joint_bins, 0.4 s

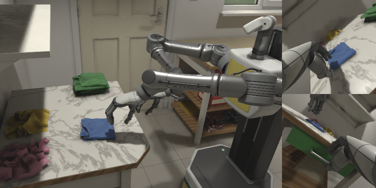R joints 84 52 -83 131 -160 90 -78, 600 -101 763, 50 0 -87, 87 0 50, 39, tips 14 23 134, 25 79 136, 7 79 135, -11 79 132. L joints 105 51 -97 77 -96 43 -136, 775 98 877, 17 -5 -98, -96 23 -18, 41, tips 14 -22 134, 25 -80 136, 7 -80 136, -12 -80 131. Torso joints 476. Base. Camera 980 899 1457, -30 -82 -49, -95 32 5

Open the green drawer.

131 122 115 127 114 131 139 85 128 131 128 128 127 128 128 127 128 128 127 128 128 128 128 128 128 128 128 102 128 128 128 128 128 128 128 128 128 128 128 128 128 128 128 128
